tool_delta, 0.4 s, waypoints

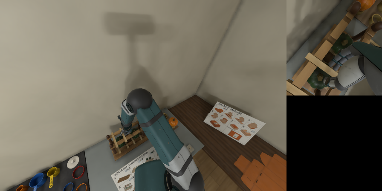R -173 809 381, -60 77 -20, 66 62 42, 28, tips 15 25 124, 24 68 126, 7 68 126. Base. Camera 1033, 0 68 73, 100 0 0

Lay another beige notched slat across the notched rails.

R516462435500493481499t500500500i500501500m500501499 B500500500
